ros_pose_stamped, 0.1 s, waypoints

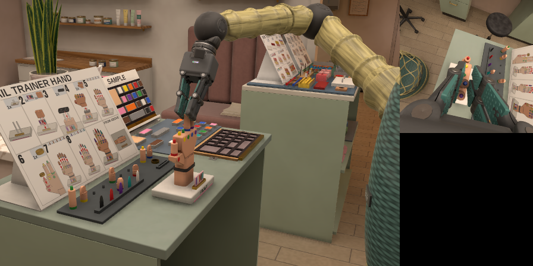R 626 -96 211, 12 57 -82, 98 -18 2, 15. Camera 367 899 481, 21 -93 -30, -97 -23 2
pose: {position: {x: 0.6259, y: -0.0959, z: 0.2112}, orientation: {x: -0.730, y: -0.613, z: -0.239, w: 0.187}}
gripper: {position: 0.0155}

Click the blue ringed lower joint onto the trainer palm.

pose: {position: {x: 0.6260, y: -0.0950, z: 0.2070}, orientation: {x: -0.731, y: -0.613, z: -0.236, w: 0.187}}
gripper: {position: 0.0000}
